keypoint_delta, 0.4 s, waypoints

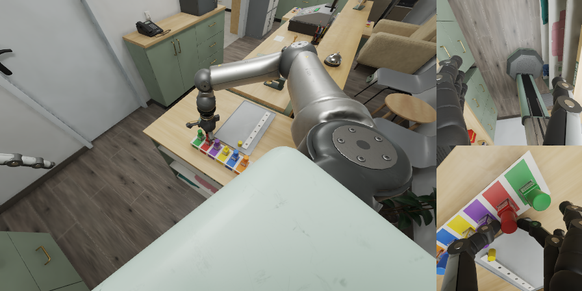R -51 605 455, -2 100 7, -39 -7 92, 23, tips 0 -22 145, 23 77 145, 0 19 147, -23 77 145. L -480 324 108, 0 100 0, 79 0 62, 126, tips 0 76 145, 23 -74 147, 0 -74 147, -23 -74 147. Base. Head -38 57. Camera 1577, 0 84 54, 100 0 0

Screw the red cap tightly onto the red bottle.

R506498503521502506456499481t500494500i500516492m500507500r500518489 L501500500499499500499499500 B500500500
